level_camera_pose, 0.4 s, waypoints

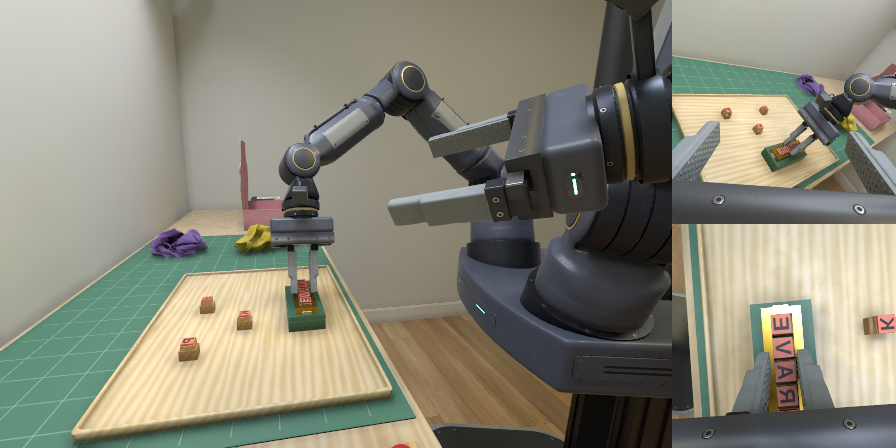R -56 227 544, 6 93 -37, -98 -1 -19, 23. L 82 16 298, -78 23 58, 45 -44 78, 110. Camera 285, 0 21 98, 100 0 0
R486557386506593463402499481023 L520504325422523558545456578110

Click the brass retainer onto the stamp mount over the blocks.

R486559386506593463402499481022 L520504324
